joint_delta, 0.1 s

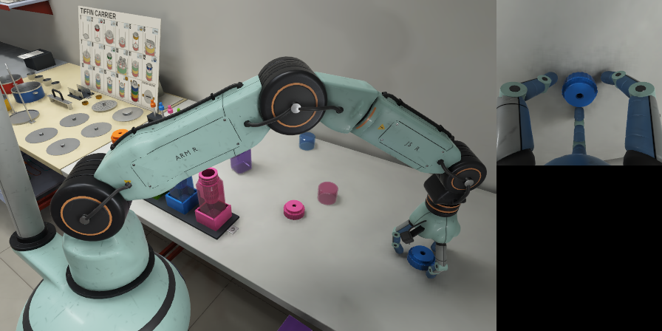R joints 50 54 64 8 57 -91, 393 -498 19, 1 1 -100, 80 60 1, 76, tips 0 -45 146, 40 23 147, -40 23 147. Torso joints 276. Base. Camera -244 -508 671, 64 49 -59, 58 -81 -5

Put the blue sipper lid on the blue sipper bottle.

R500500500500500500477t500512500i489494500m510494500 B500500500
